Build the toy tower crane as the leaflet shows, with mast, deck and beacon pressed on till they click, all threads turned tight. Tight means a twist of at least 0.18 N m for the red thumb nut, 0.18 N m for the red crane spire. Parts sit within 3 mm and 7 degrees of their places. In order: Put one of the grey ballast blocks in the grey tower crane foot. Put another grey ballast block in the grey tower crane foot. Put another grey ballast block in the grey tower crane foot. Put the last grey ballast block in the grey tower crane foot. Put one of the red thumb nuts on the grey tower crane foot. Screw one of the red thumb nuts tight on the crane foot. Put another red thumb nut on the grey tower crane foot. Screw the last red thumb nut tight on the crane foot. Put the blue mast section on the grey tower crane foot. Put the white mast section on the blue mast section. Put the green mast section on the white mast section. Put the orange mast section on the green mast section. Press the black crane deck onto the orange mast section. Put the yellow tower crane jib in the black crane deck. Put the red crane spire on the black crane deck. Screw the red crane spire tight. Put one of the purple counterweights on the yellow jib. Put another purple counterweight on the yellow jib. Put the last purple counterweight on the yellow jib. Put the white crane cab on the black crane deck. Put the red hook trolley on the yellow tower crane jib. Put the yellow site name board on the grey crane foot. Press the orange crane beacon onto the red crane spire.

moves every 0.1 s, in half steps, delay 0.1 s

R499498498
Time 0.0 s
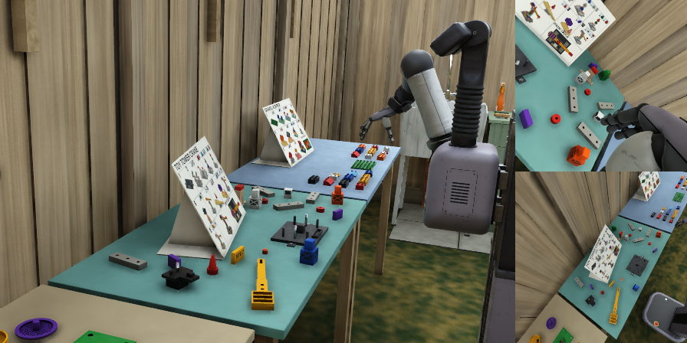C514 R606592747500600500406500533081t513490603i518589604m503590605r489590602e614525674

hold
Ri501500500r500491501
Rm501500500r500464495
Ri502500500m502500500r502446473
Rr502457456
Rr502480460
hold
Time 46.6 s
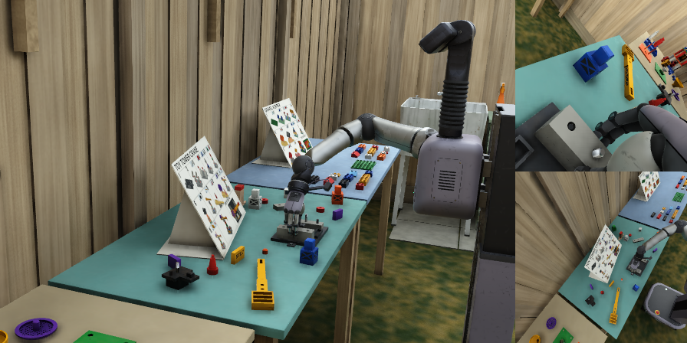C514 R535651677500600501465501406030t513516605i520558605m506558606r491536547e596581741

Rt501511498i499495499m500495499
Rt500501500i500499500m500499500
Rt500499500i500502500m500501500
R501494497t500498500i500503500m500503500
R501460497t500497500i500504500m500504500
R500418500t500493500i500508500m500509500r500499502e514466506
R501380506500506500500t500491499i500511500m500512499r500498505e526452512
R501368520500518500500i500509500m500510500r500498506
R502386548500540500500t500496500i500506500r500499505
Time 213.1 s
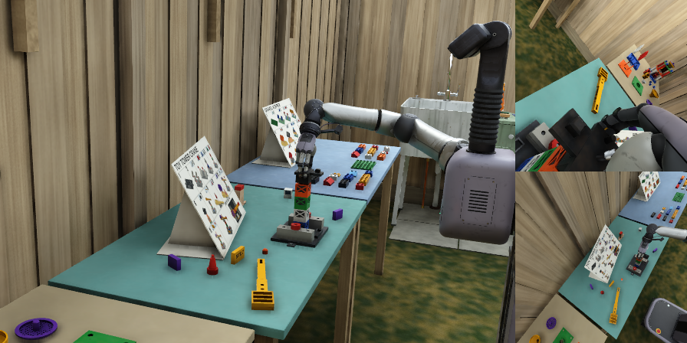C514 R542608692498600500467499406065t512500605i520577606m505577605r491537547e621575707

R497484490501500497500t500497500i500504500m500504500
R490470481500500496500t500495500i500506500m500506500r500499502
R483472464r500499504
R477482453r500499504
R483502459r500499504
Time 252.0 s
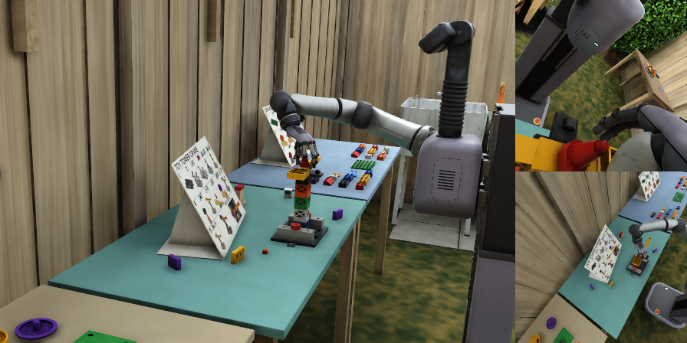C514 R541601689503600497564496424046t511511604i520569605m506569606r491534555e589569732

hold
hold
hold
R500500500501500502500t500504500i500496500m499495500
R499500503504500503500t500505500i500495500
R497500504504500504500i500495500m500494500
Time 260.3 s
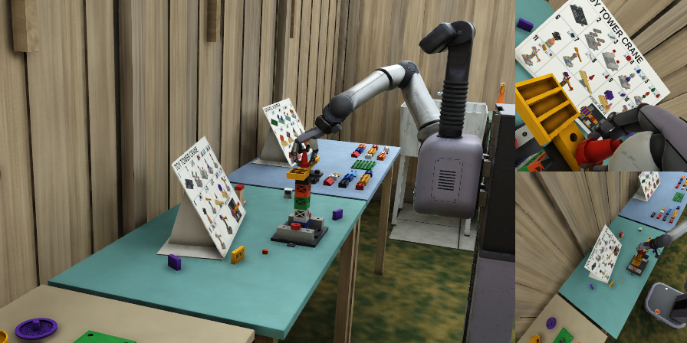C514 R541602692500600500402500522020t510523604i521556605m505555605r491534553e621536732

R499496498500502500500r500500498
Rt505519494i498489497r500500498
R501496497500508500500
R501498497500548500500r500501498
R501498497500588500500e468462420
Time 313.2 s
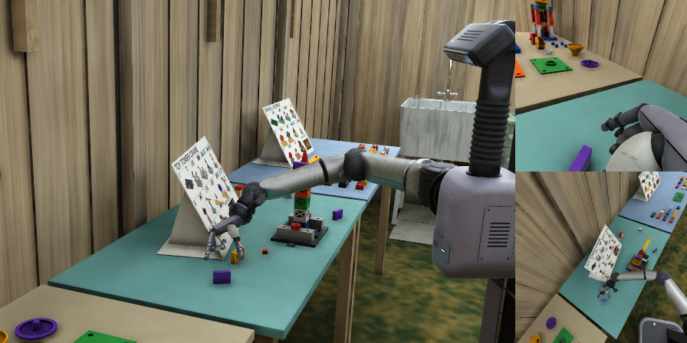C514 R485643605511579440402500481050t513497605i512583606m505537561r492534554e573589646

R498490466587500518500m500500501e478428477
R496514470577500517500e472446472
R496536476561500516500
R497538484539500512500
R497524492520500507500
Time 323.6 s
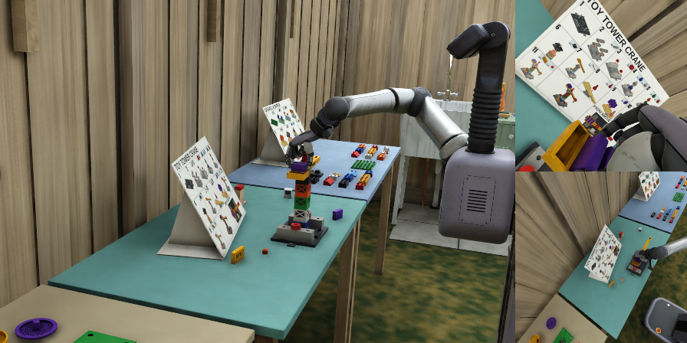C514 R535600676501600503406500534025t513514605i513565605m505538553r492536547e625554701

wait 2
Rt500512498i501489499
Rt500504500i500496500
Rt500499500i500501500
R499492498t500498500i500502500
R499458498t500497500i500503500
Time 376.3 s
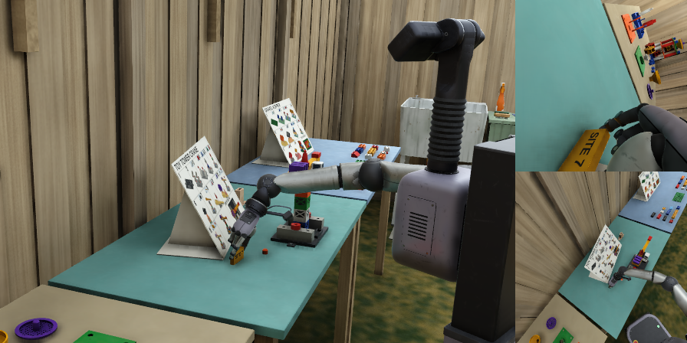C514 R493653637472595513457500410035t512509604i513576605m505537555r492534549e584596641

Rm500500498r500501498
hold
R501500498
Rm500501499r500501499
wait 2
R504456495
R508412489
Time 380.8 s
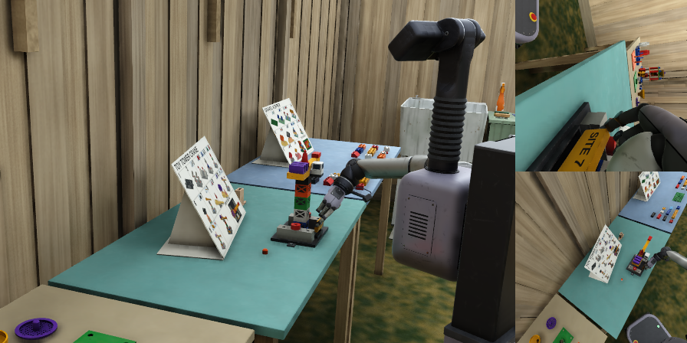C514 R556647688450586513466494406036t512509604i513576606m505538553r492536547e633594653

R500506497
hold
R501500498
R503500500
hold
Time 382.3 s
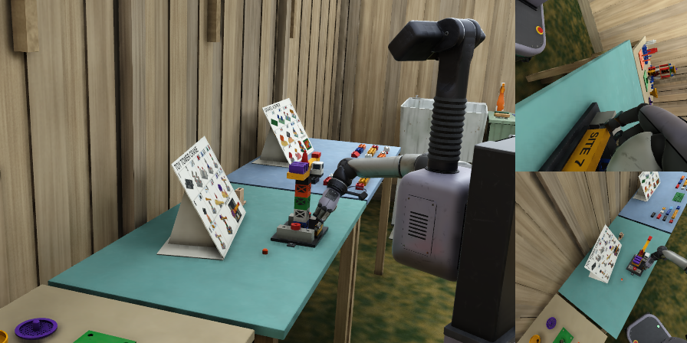C514 R555651688466593511465498406036t512509604i513576606m505538553r492536547e623593654

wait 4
Rt500507499i500491500
Rt500499500i500499500
R500498497t500499500i500502500
Rt500498500i500503500
R500498497t500497500i500504500
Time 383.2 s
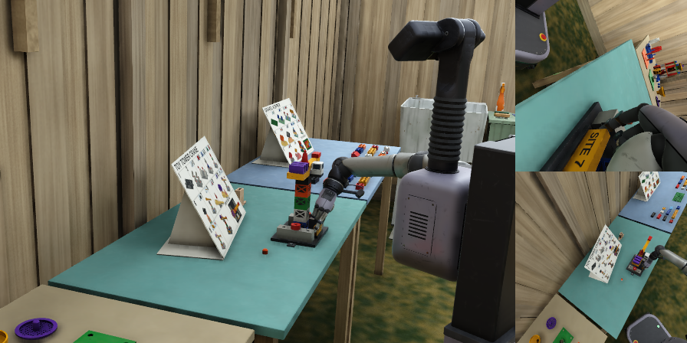C514 R554651688470595511465500406039t512507604i513578605m505538553r492536547e621593654

Rt500491500i500506500m500499502r500499502
Rt500491500i500503500m500499506r500499504
Rt500492500i500499500m500498506r500500505
Rt500492500m500500506r500499505
Rt500492499m500500504r500499504
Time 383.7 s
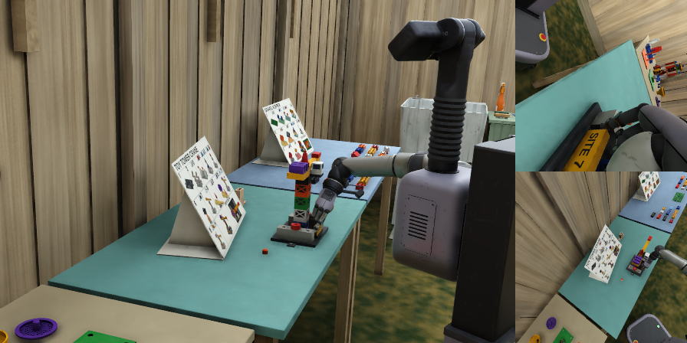C514 R554651688470595511465500406045t512501606i513581606m505536559r492535552e621593654

Rt500491498r500499504
R501498498m500500502
Rt501490498
R501498498t501490498
Rt501489498i500501500
Rt501489497
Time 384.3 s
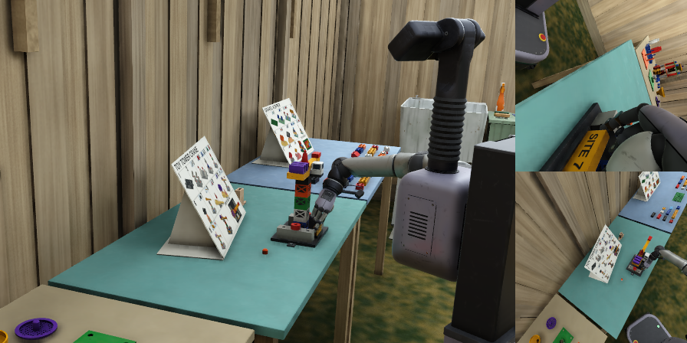C514 R554651687470595510466499406046t512500605i513580606m505536562r492534555e621593654

Ri500502500
Rt501489496i500503499
Rt501488497
Rt500488497i500504499
hold
R515484496t500487496i500505499
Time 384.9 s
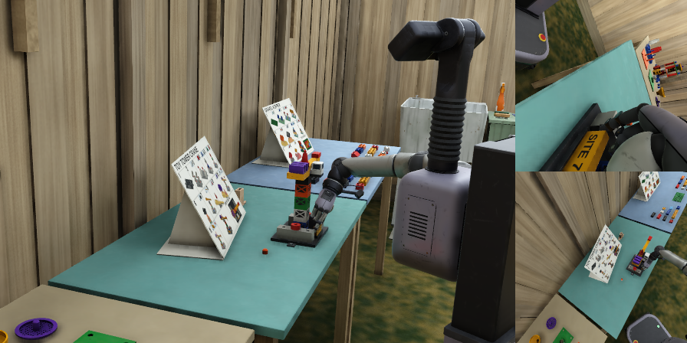C514 R553651687470595510466499406046t513499605i513579606m505536562r492534555e621593654

R538460488
R552438469500510497500i500506498
R551426443498526496500t501487496
R528434414496546492500t500503501i500499500
R496450396494564491500t500509503e605482477
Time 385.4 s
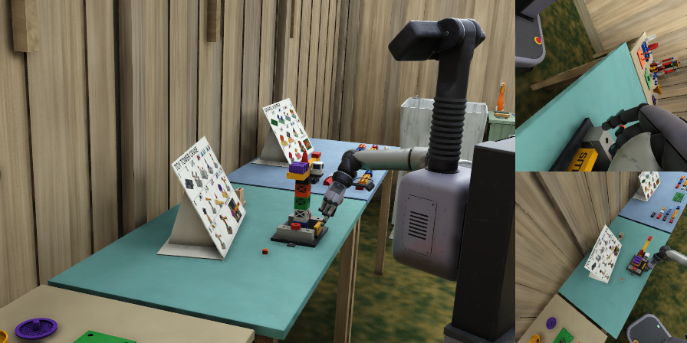C514 R561641681474595513455500411061t513487601i513585604m505536562r492534555e638587653

R471466390491576491500i500497501e574486480
R451476393489582492500t500506502e548490485
R440482402487584493500
R432486413486586495500
R425490426486586495500
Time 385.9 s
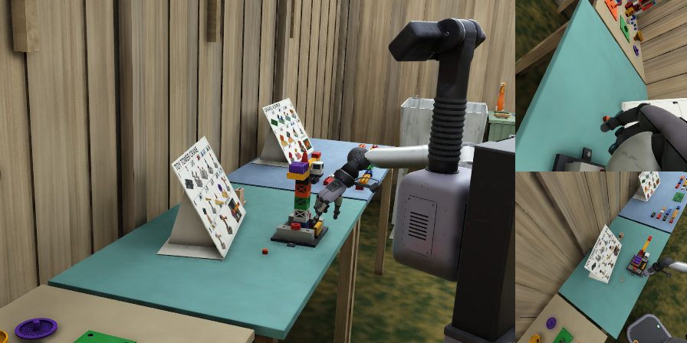C514 R555637663488598519418501442050t513497605i513582605m505536562r492534555e647584650

R421494435485586497500
R416498446484586498500
R410504457484588501500e409472513
R404510470484588501500e396478511
R395516481485588504500e379492506
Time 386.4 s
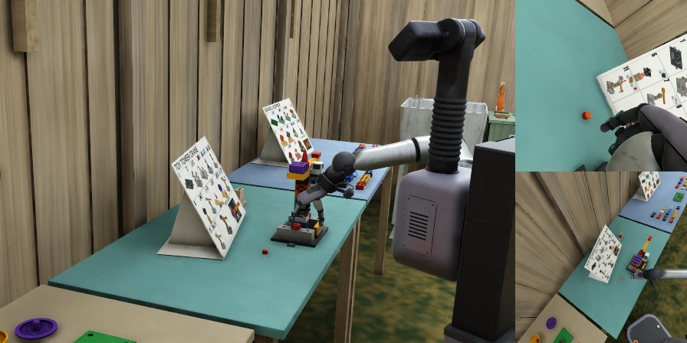C514 R537637652501599511400501503050t513497605i513582605m505536562r492534555e632577653

R389524493485588507500
R383532501487588508500
R394546507489578509500
R414560507491562506500
R444558506494542505500
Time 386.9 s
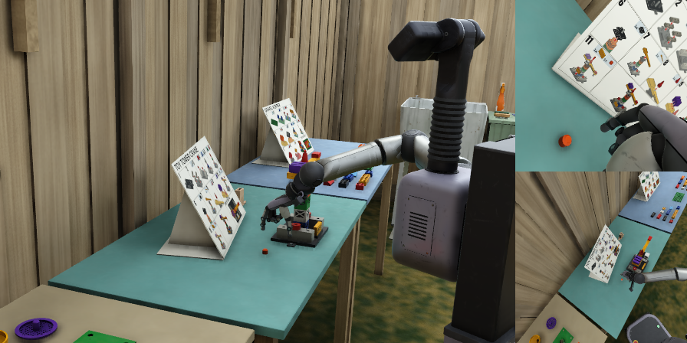C514 R518643651502600502414500551050t513497605i513582605m505536562r492534555e611578652

R470540503
hold
hold
hold
R500500497
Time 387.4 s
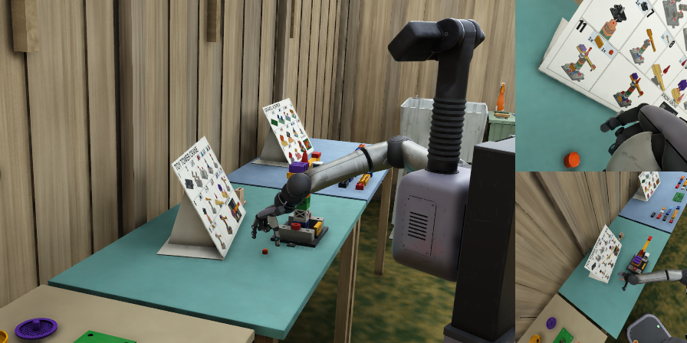C514 R512650652500600500422500563050t513497605i513582605m505536562r492534555e602582650

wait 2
Rt499498500i502502500m500501510
Rt500496500i505505500m499509528
Rt500494499i506507499m499534539
Rt500495499i505505499m500550531
Rm501544515
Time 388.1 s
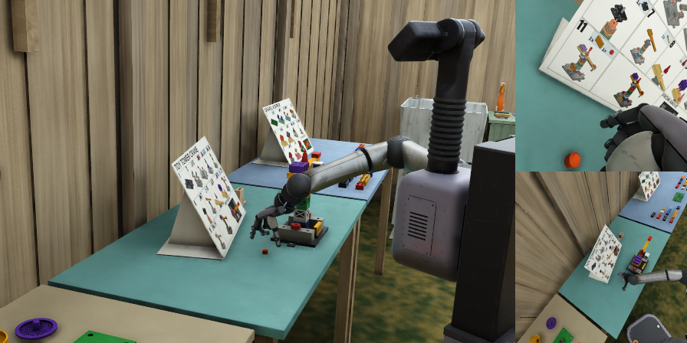C514 R512650652500600500422500563067t513492604i518588605m504555598r492534555e602582650

hold
hold
Rt500499500
R500502497t500512501i500492500m500492499
R500508497t500511501i500488500m500489499
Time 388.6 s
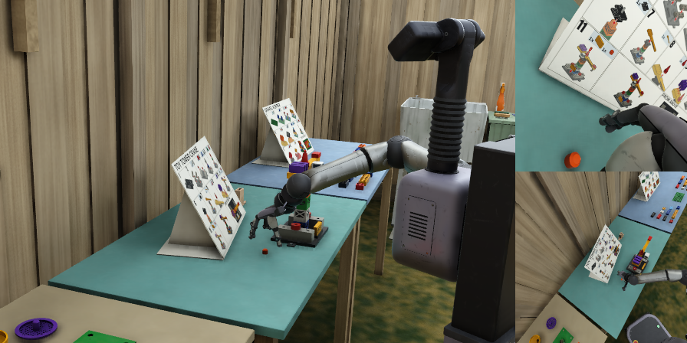C514 R512650652500600500422500563081t513490603i519588605m505589606r492534555e602582650

R500512497t500512501i501489500m500489500
Ri501489500m500488500
Rt500506499i500488500m500488500
Rt500509499m500488500
Rt500510500i500495500m500495500
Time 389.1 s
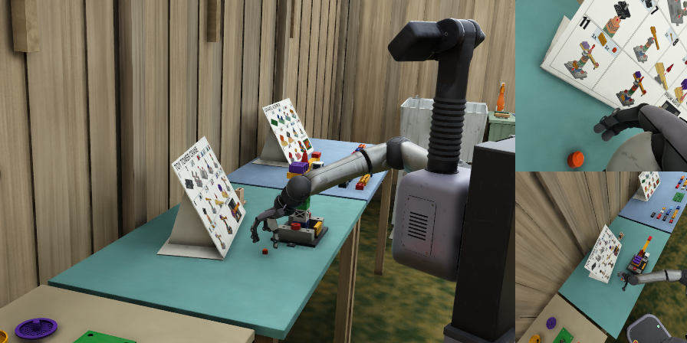C514 R512651652500600500422500563054t513504605i520570605m505571605r492534555e601583650

Rt500499500i500499500m500499500
Rt500504500i500496500m500497500r500500499
Ri500499500m500498500r500499500
Ri500498500r500499500
R500502497i500497500m500498500
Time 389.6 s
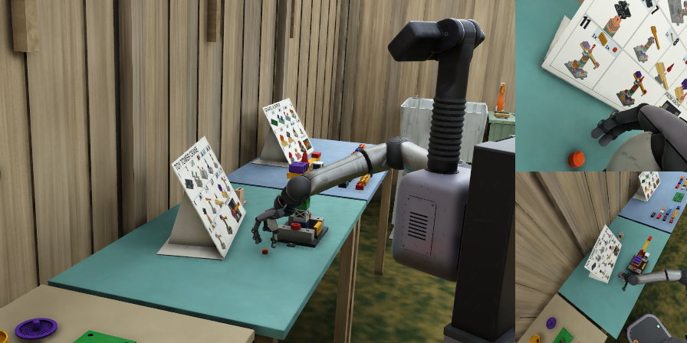C514 R512652652500600500422500563038t513513605i520563605m505564605r492534555e601583650

R500506497t500505500i500495500m500495500
R500512497i500495500r500501500
R501522498t500505500i500495500m501495500e497518500
R501526498t500505500i500495500m501495500
R501526498t500505500i500495500m500495500
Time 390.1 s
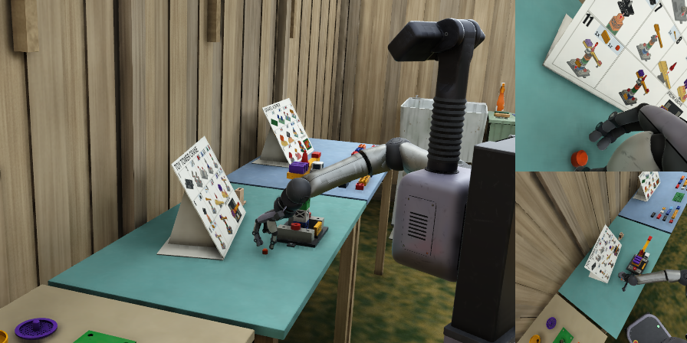C514 R512653652500600500422500563028t513518605i520557605m505559605r492534555e601584650

R501520498t500505500i500495500m500495500
Rt500505500i500495500m500495500
Rt500505500i500495500m500495500
R500500497t500505500i500494500m500495500
Rt500505500i500494500m500495500
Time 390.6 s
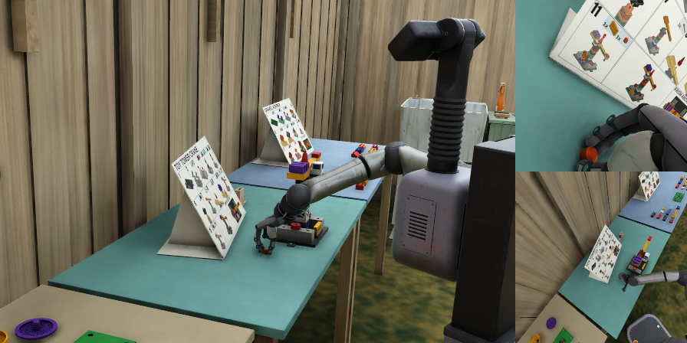C514 R512657652500600500422500563013t513525605i520549606m505551605r492534555e601586650

Rt500500499i500500499m500495500
Rt500506498i499497498m500498499
Rt501511497i499496498m500498498r500500498
Ri499495499
Rm499497498r500500497
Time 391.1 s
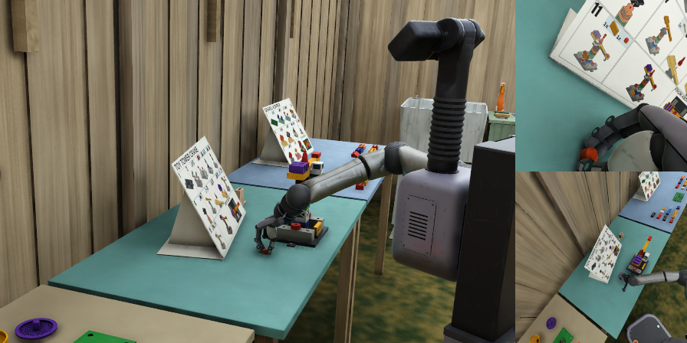C514 R512657652500600500422500563010t513526605i520548605m506548605r492534555e600586650

Rt501508498
Ri499494498r500500498
hold
Rr500500498
Rt500509497r500500498
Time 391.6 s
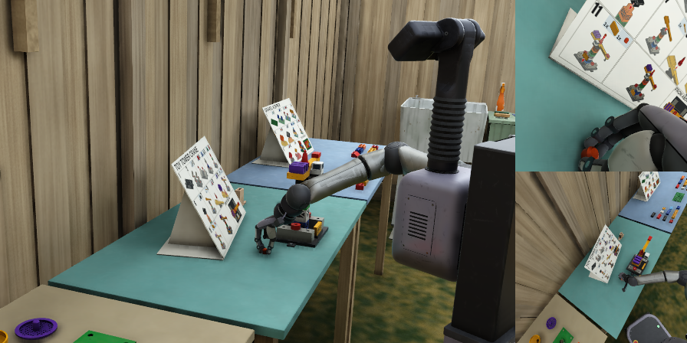C514 R512657652500600500422500563008t513527605i521548606m505549605r492534552e600586650

R500478500m500496498r500500498
R503438502502502501500r500500498
R507392507i498494498r500501498e526448504
R512360514500504500500e536436504
R516342519e540434502
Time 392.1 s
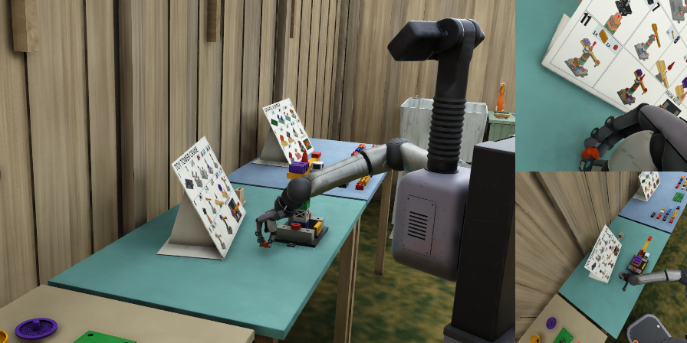C514 R513650653500600500423499563008t512528604i521547606m505549605r492534549e602582650

R518336523500504500500e538434498
R520334524t501509498r500501499e534436495
R521334525500504500500e531438491
R521334525e527440487
R521334525498504499500e519442484
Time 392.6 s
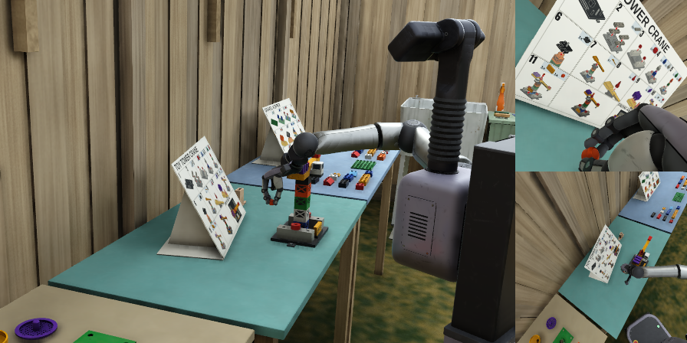C514 R516615658499600500424499566008t512527605i520547606m505548605r492536547e611567650

R525336530500504500500t502510497e515446483
R532342541499506502500e516452485
R547364561499508502500e523464489
R566402590499512502500t501510497e536484499
R581444610499516502500
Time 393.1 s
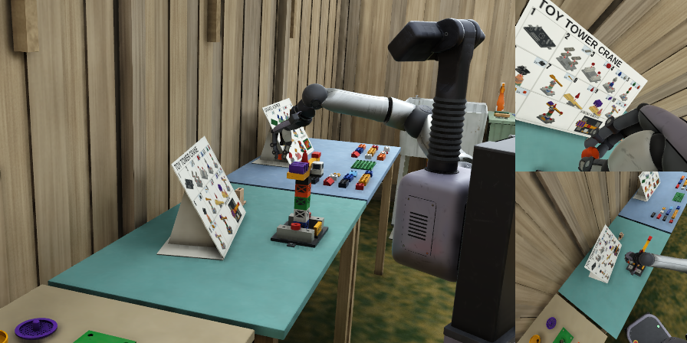C514 R522587665499600500427499568008t513527605i520547606m505548605r492536547e614559647

R590478625499518502500t501511496i498493497
R585506618499516502500
R570536595499514502500m500495498
R547548564
R527538534
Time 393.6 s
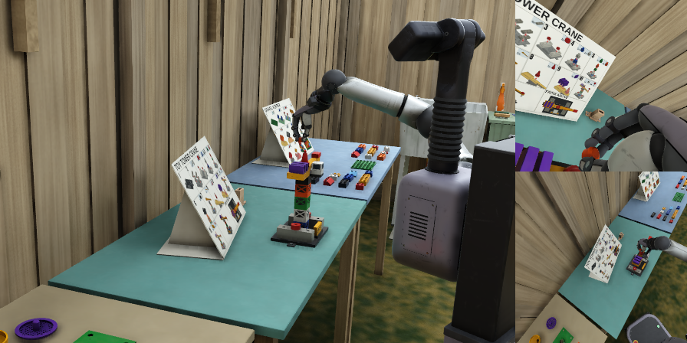C514 R539584689497600498435500576008t513528604i520547605m505548605r492536547e624562649

R512520514500502500500
R503506502
hold
hold
R498506499e498508503
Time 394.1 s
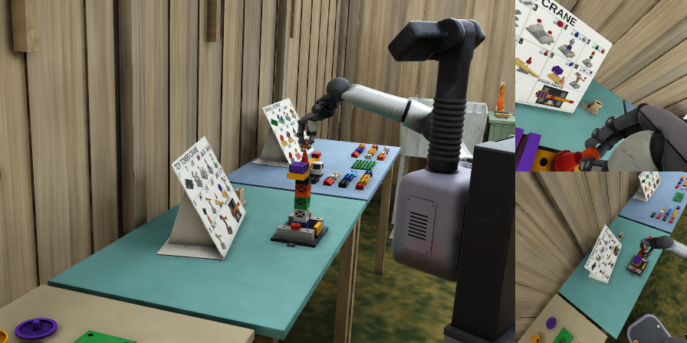C514 R541588692497600498436500577008t513527604i520547605m505548605r492536547e626563650

R497512498497500500500e499512504
R497518498
R497518498
R498514499
Rt500511497m500496499
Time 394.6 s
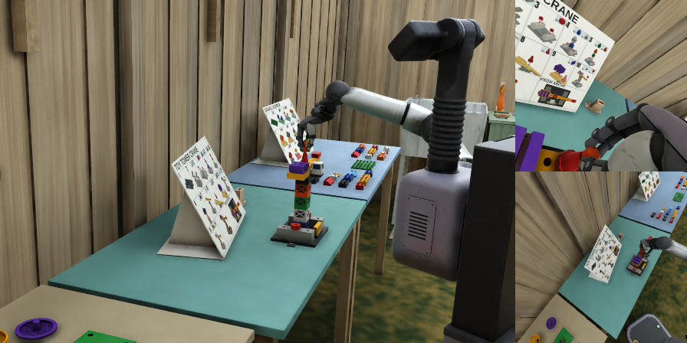C514 R541591692497600497436501577008t513527604i520547605m505548605r492536547e626565650

hold
hold
hold
Rt502517494i498490496m500492496
R500500497t503524490i498487494m500489494
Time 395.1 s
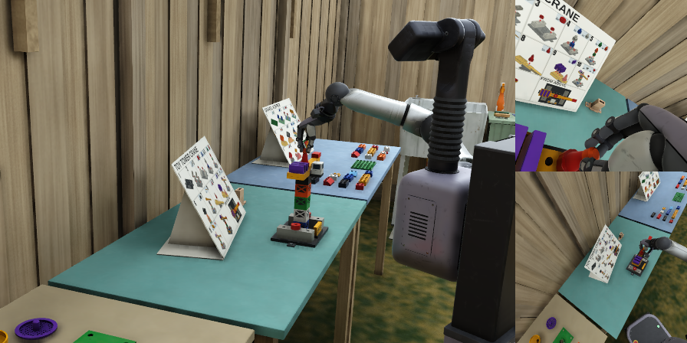C514 R541591692497600497436501577008t512528604i520547605m505549605r492536547e626565650

R500510497
R500520497
R500520497t502520492i496490496m499491495
Rt503522491i496490496m499490495
Rt504523490i496489495
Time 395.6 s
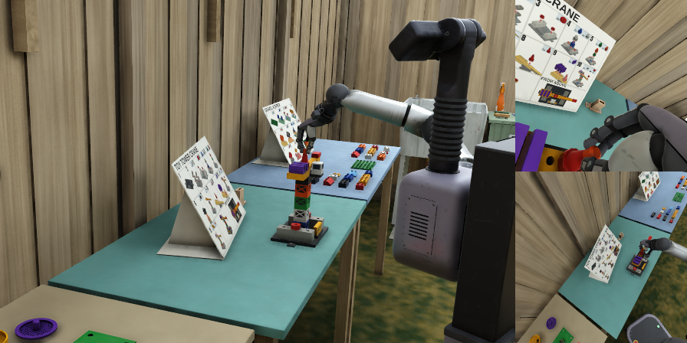C514 R541592692496600497436500577006t511529604i520546605m505548604r492536547e626566650

hold
R500516500i497488495
hold
hold
R499522502
R499526502
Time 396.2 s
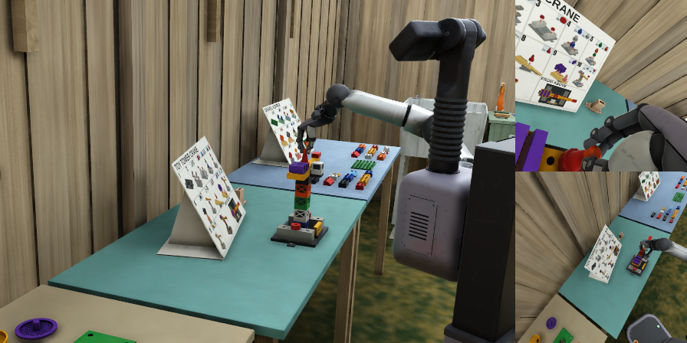C514 R541592692496600497436499577005t511529604i521545605m505548604r492536547e627566651

R498532503
R498536503t505523490
R498536503
hold
hold
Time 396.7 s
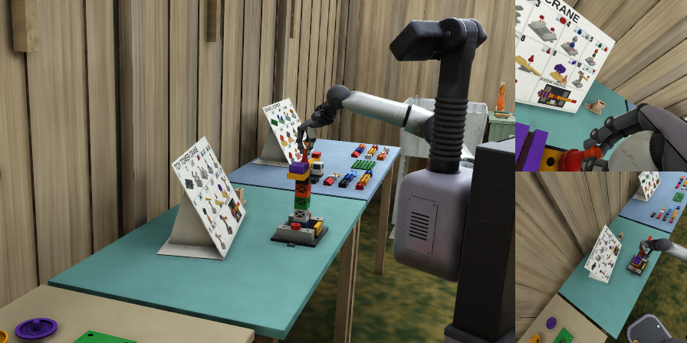C514 R541593692495600498436498576005t511528604i521545605m505547602r492536547e627566651

hold
R499522502
R500508500
R500496500
R500488500
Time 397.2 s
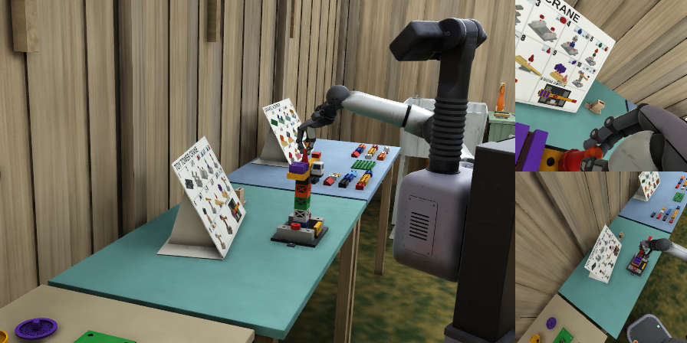C514 R541592692496600498436499576005t512528604i521545605m505547602r492536547e626566651

R500486497
hold
Rt503523490i496489495m499489495
hold
hold
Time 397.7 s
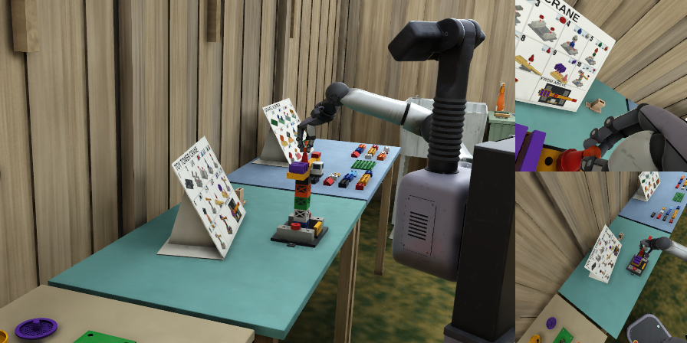C514 R541591692497600497436501577006t512529604i521545605m505548604r492536547e626565650

hold
R500502497t502512496i499494497m500494497
R500506497t499500500i501500500m501500500
Rt500498500i500501500m500502500
R500500500t500498500i500502500m500503500
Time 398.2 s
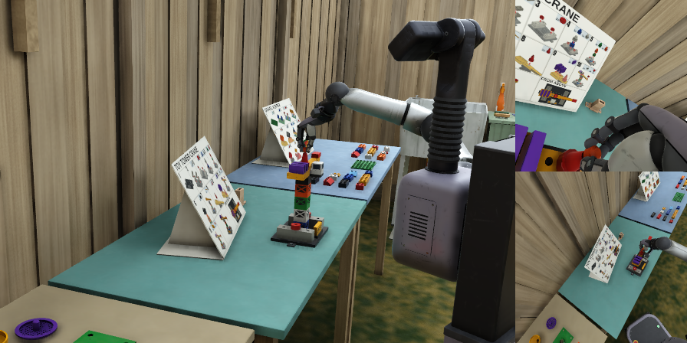C514 R541591692497600497436501577008t512527604i521547605m504548604r492536547e626565650

R501486498505500496500t500497500i500503500m500504500
R501474496507500493500t500497500i500504500
R502476494m500502500e492494497
Rt500499500i499504500r500499502
Rm501501501r500499504
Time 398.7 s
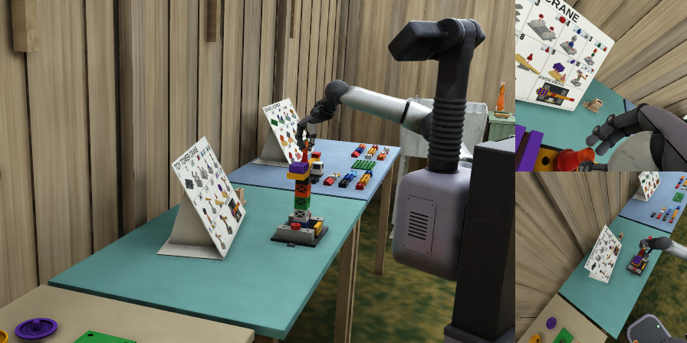C514 R541589692500600500436500577016t512523604i520552605m504552604r492536547e625564650

R500496497t501500500m501502501r500499504
Ri500501500r500499505
Rr500499504
Rr500499504
hold
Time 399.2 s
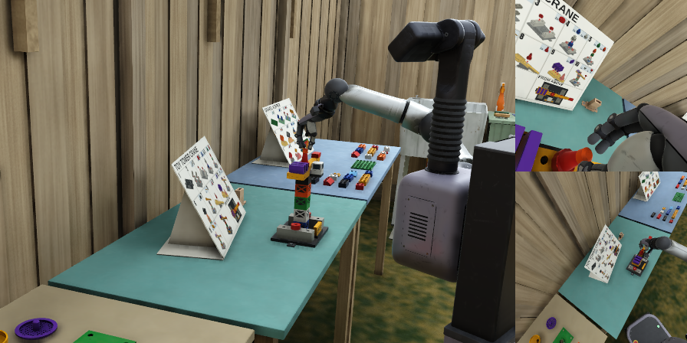C514 R541588692500600500436500577018t512523604i520554605m505554605r492534554e625564650

Rt500504500i500495500m500495500
hold
Ri500494500m500495500
Rt500503501m500497500
Rt500503501
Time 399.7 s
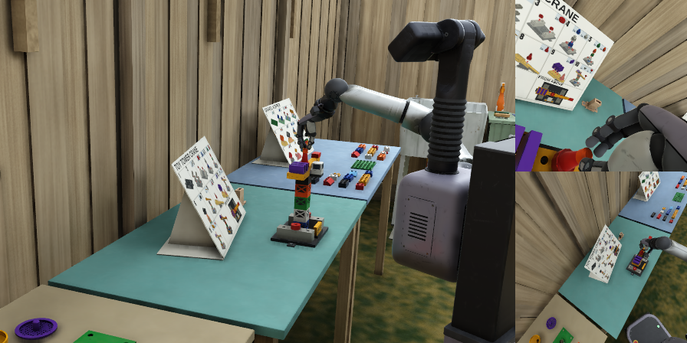C514 R541588692500600500436500577009t513527604i520548606m505549605r492534555e625564650

Rt500504500
Rt501508497i499496498m500496498r500500499
Rt500502500i500500499m500499500r499500500
Ri500501500
Rm501502501r500500501
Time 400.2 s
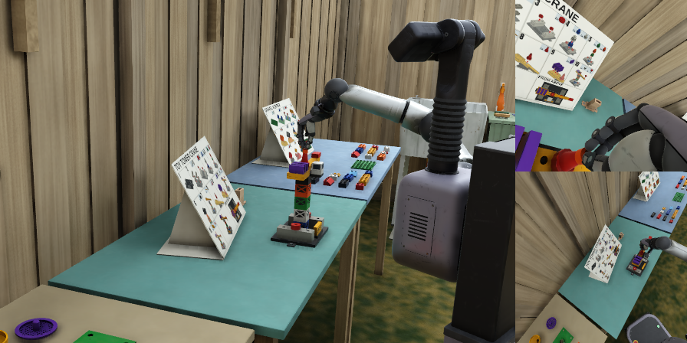C514 R541588692500600500436500577001t513533604i519546604m505546605r491534555e625564650

hold
hold
hold
hold
hold
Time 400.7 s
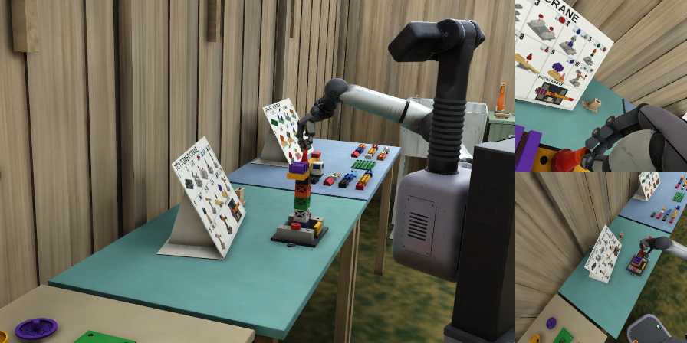C514 R541588692500600500436500577004t513531605i520548605m506548605r492534556e625564650

hold
hold
Rm499500500
hold
hold
Rm500499500
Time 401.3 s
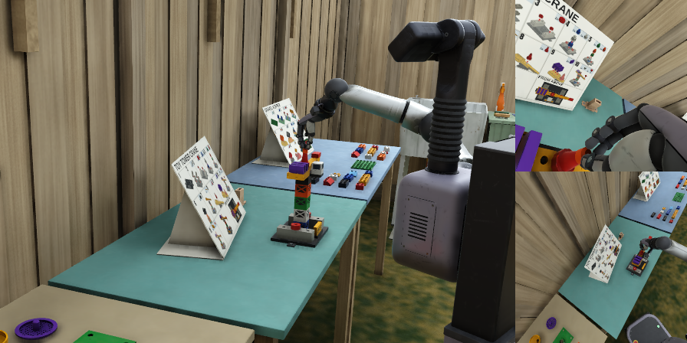C514 R541588692500600500436500577004t513531605i520548605m505548605r492534556e625564650

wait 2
R500502497
R500506497
R500508497
R501512498
R500520497t500500499
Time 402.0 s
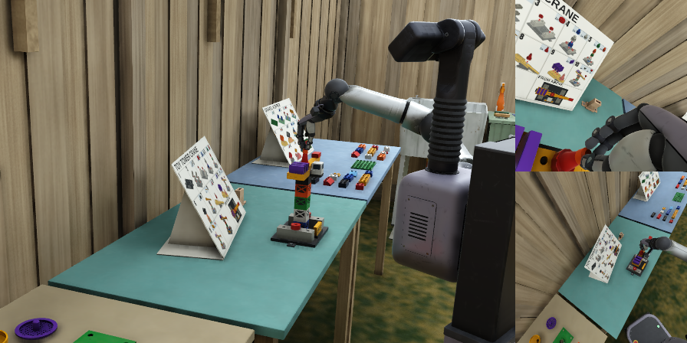C514 R541589692500600500436500577004t513531605i520548605m505547605r492534556e625564650

R500524497m501500500
hold
hold
Rt500503499i500498499m500497499r500500499
Rt501506498i500497499m499496499r500500498
